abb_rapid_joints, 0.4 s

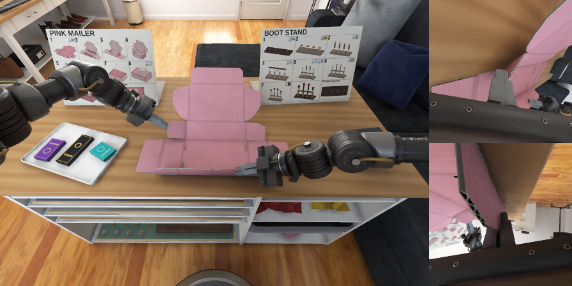R joints 77 47 -108 122 -15 -10 48, 452 -79 55, 20 79 -58, -95 2 -31, 3. L joints 81 31 -93 59 -54 36 -54, 650 185 57, 2 -70 -71, 1 -71 70, 0. Torso joints 648. Base. Head 0 50. Camera 124 1 579, 64 0 -77, 0 -100 0
T_ROB_R: MoveAbsJ [77.3,46.9,-108.4,121.5,-15.0,-9.8,48.4], vmax, fine, tool0;
T_ROB_R: g_MoveTo 2.8;
T_ROB_L: MoveAbsJ [81.0,31.1,-93.2,58.9,-54.4,35.6,-53.8], vmax, fine, tool0;
T_ROB_L: g_MoveTo 0.0;
Set_torso [647.6];
Set_base [0.0,0.0,0.0];
Set_head [-0.1,50.1];

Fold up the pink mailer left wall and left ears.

T_ROB_R: MoveAbsJ [77.4,45.9,-108.4,120.4,-15.4,-9.0,48.2], vmax, fine, tool0;
T_ROB_R: g_MoveTo 0.0;
T_ROB_L: MoveAbsJ [80.2,29.1,-88.7,66.1,-54.3,29.2,-46.9], vmax, fine, tool0;
Set_base [-0.1,0.0,-0.1];
